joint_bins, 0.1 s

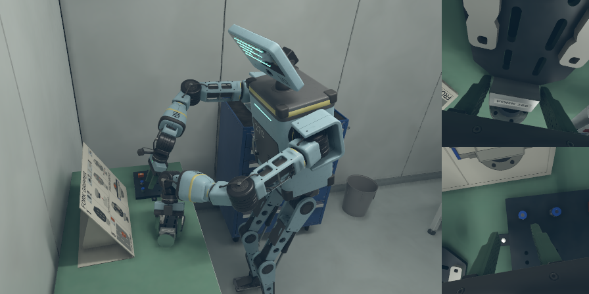R joints 105 14 -115 77 76 -57 68, 590 -69 73, 36 2 -93, 7 -100 1, 46. L joints 81 19 -86 70 46 -98 -57, 563 209 26, 16 49 -86, -94 33 2, 70. Torso joints 496. Camera 734 1199 1008, -30 -81 -51, -95 31 6

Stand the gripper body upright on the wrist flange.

128 128 128 125 127 126 134 106 128 122 121 123 120 123 132 162 128
